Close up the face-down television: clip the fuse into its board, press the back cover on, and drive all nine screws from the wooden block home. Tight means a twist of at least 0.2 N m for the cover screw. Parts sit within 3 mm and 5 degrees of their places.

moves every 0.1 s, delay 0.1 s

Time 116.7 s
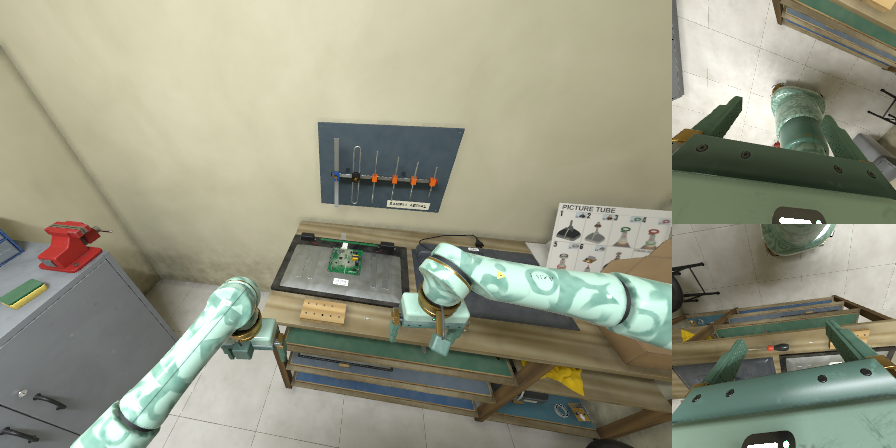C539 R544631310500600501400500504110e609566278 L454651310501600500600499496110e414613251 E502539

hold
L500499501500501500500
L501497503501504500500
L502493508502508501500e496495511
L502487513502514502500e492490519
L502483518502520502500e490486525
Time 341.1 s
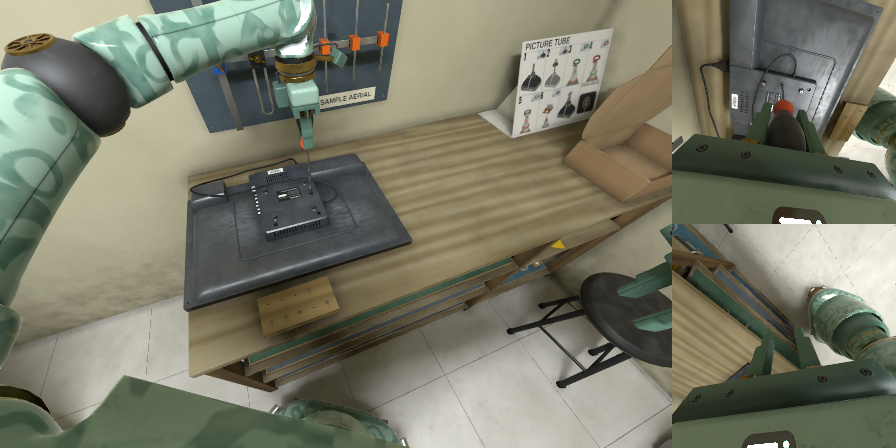C553 R591575271500600500480500402030e636535214 L484578362502600498509498400035e430531313 E511553

L500505499499563499500
L499505499499563499500
L499505499499563499500
L499505499499562499500
L499505500500563500500
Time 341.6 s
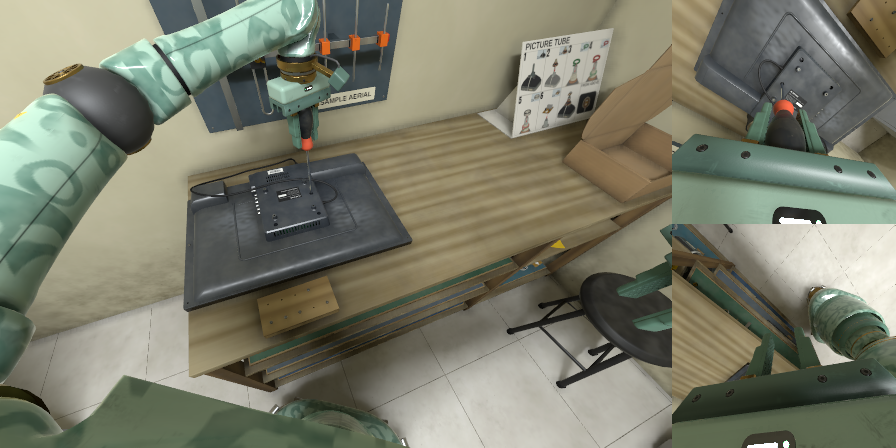C553 R591575271500600500480500402030e636535214 L483578362499600497415498448035e433537314 E511553

L499505500499563500500
L499505500499563499500
L499505500499562499500
L499505500500563499500
L500505500500563500500e501513499
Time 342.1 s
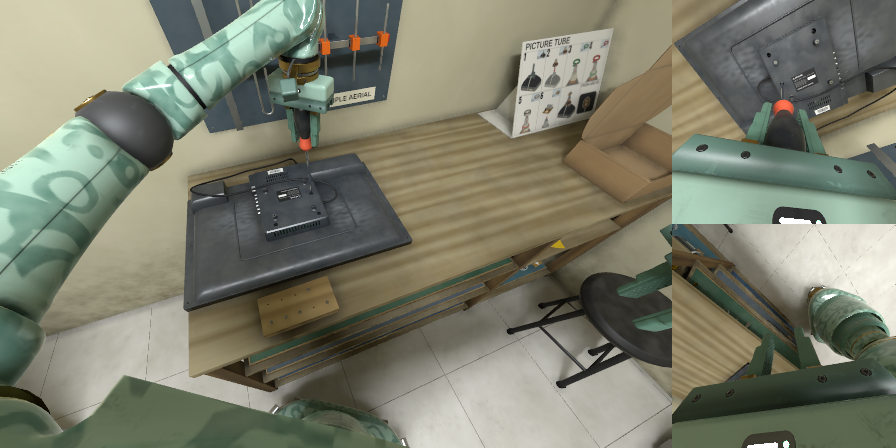C553 R591575271500600500480500402030e636535214 L483578362497600499415498553035e435544313 E511553

L500504501499558500500e499507498
L500500501499539500500
L499496500500512499500
L499495499500479500500
L499496498500453500500
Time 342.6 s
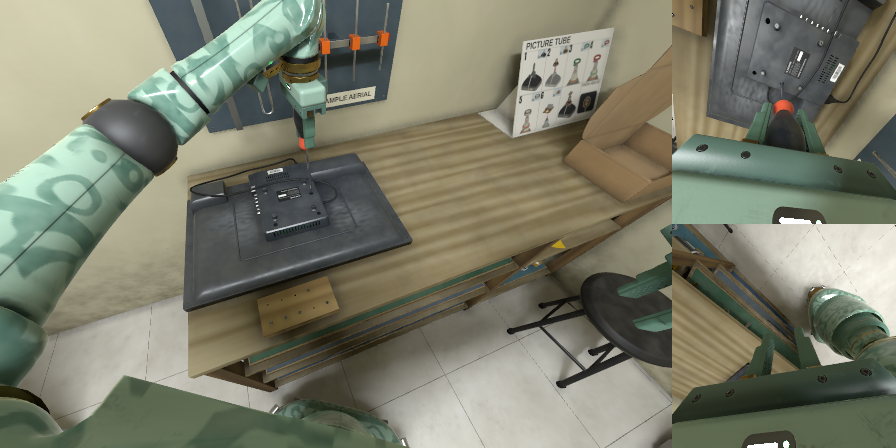C553 R591575270500600500480500402030e636535214 L483577362497600500445498583035e435543313 E511553

L500498499500441500500
L500499499501439500500
L500499499501440500500
L500499499500440500500
L500499499500439500500
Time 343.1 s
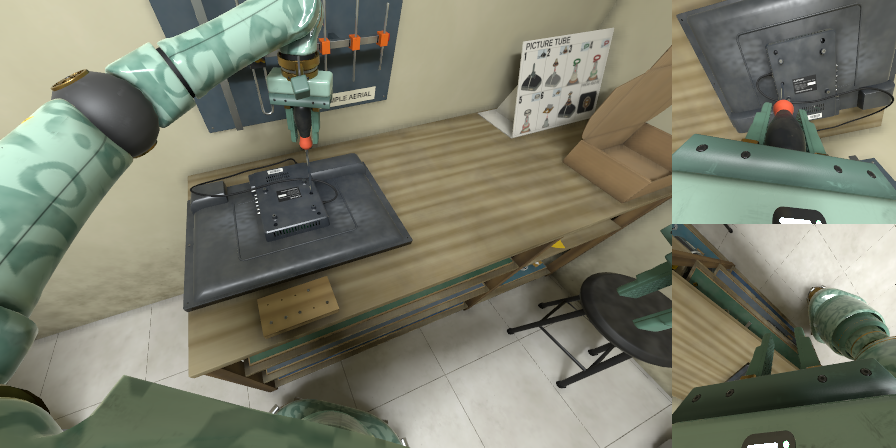C553 R591575271500600500480500402030e636535214 L483577362498600497400498491035e433536313 E511553

L501499499500438500500
L501499499500439500500
L500499499500438500500
L500499500500439500500
L500499500500438500500
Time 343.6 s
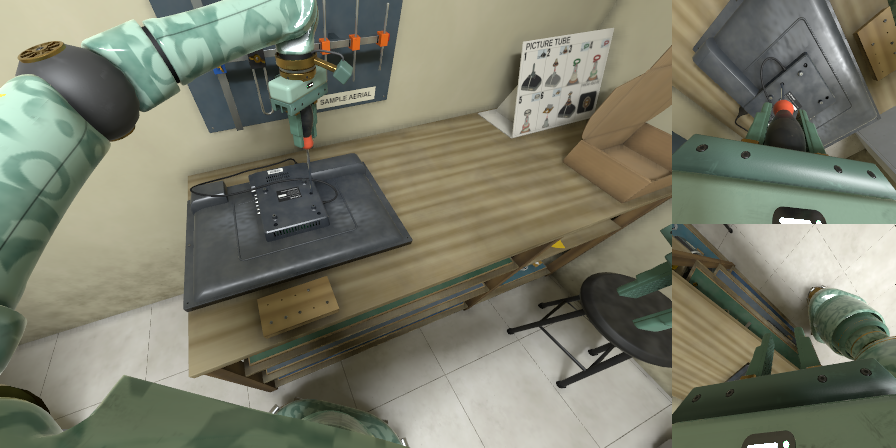C553 R591575271500600500480500402030e636535214 L483577362502600497465498406035e430530313 E511553

L501499500500439500500
L500499500500439500500
L500499500500440500500
L500499500500438500500
L500499499500439500500
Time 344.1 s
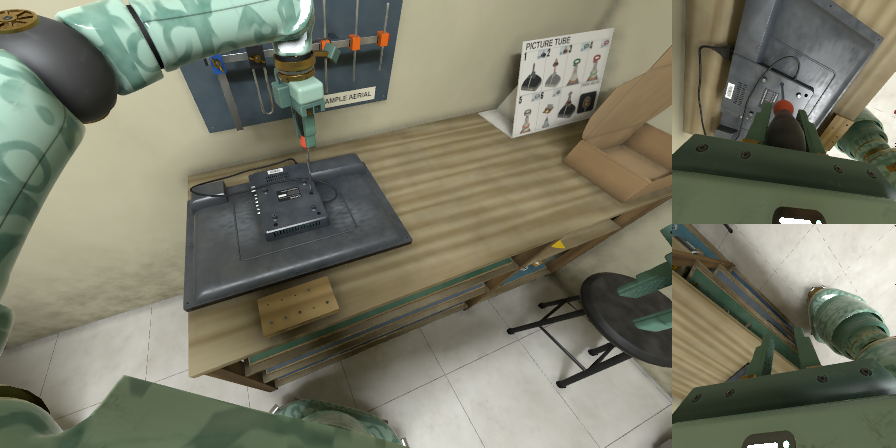C553 R591575271500600500480500402030e636535214 L484577362503600500569498427035e429524312 E511553

L500499499500440500500
L499499500500439500500
L499498500500438500500
L499499500500438500500
L499499499500440500500e507484497
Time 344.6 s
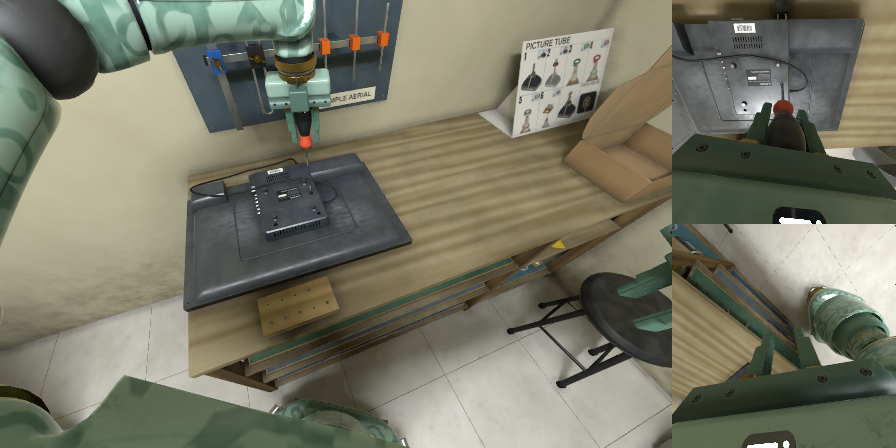C553 R591575271500600500480500402030e636535214 L483577362501600503596498528035e430517311 E511553

L499499499500439500500
L499498499500438500500e505492498
L499499499500438500500
L499500500500443500500
L500500500501463500500
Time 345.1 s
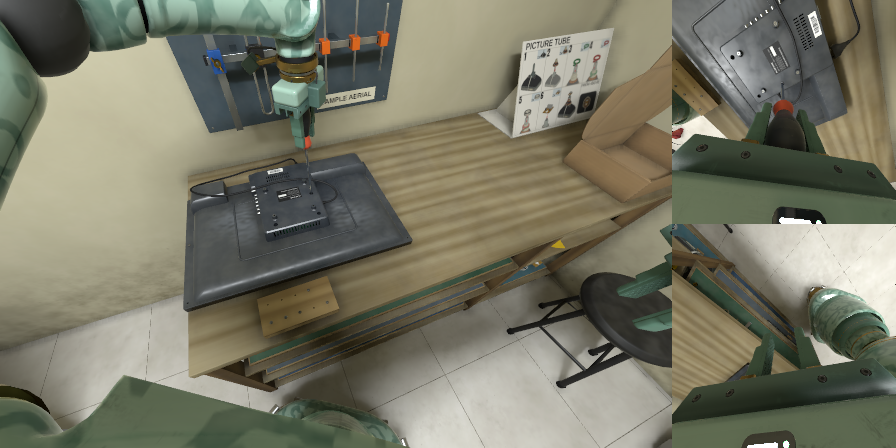C553 R591575270500600500480500402030e636535214 L483578362499600502519498598035e434511309 E511553

hold
L500502499500498500500
L499502499
hold
L500500499500500500500
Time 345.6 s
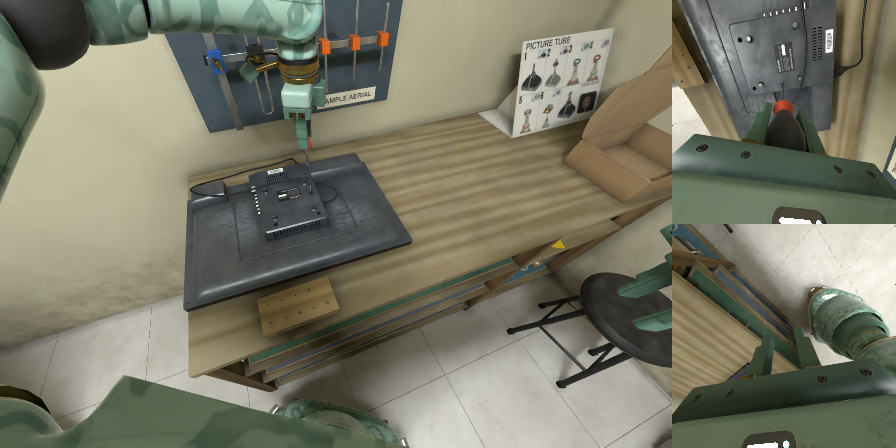C553 R591575271500600500480500402030e636535214 L483578362498600502507498600035e434511309 E511553

hold
hold
L500503500
L500505500500504500500
L500505500500525500500
L500505500500547500500
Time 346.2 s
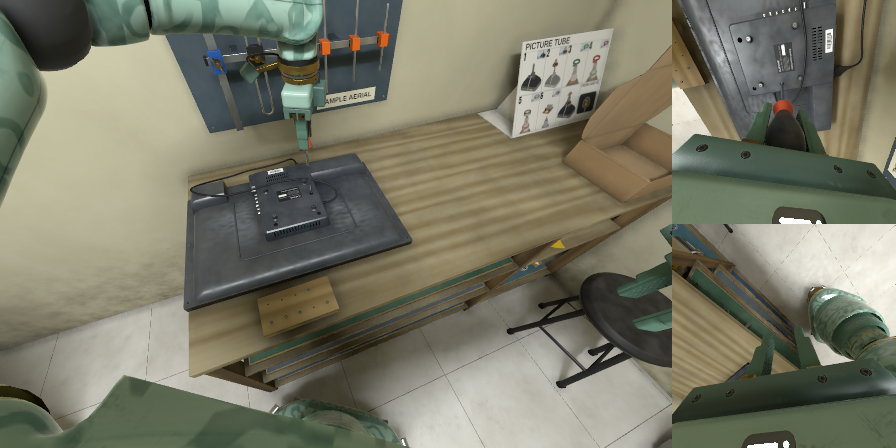C553 R591576271500600500480500402030e635535215 L483578362498600503512498599035e434512310 E511553

L500505501499560500500
L500505500499563500500
L500505500500563499500
L500505500500563499500
L500505500499562499500
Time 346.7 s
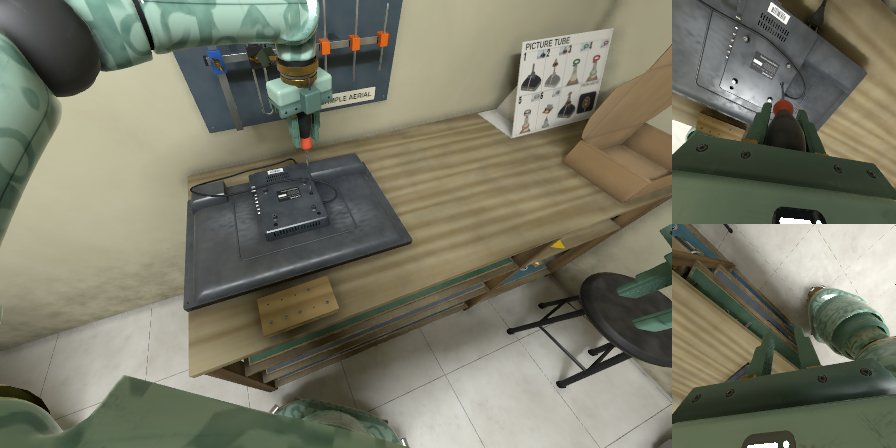C553 R591576271500600500480500402030e636535215 L483578362501600503592498539035e429520312 E511553

L500505500499564500500
L500505499500564500500e497515502
L500505499500563499500
L500505500499563499500
L500505500499563499500
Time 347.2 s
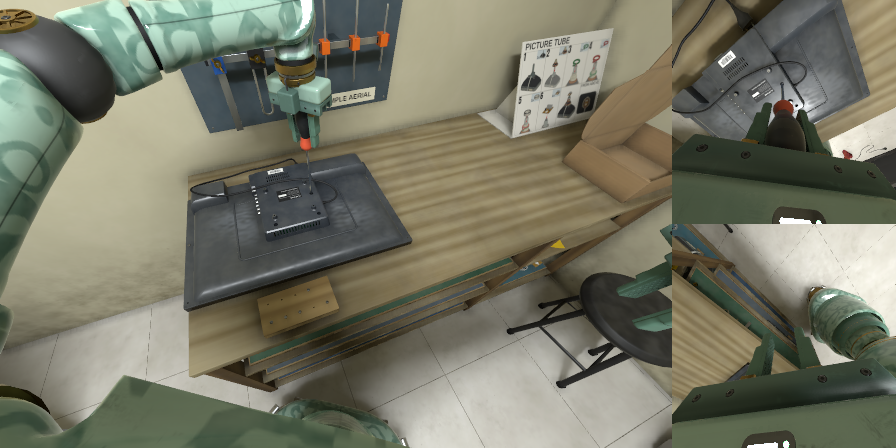C553 R592576271500600500480500402030e636535215 L484578362503600501575498434035e429527313 E511553

L500505499500562499500
L500505499500563499500
L500505499500563499500
L500505500500563500500
L500505499500563500500
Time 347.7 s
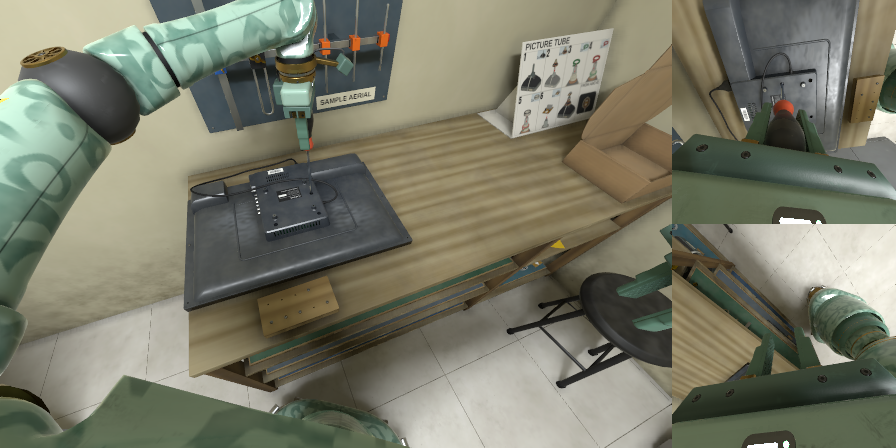C553 R591576271500600500480500402030e636535214 L483578362502600498475498403035e431534313 E511553

L499505500499563499500
L499505500499563499500
L499505500499563499500
L499505500500563499500
L499505500500564499500
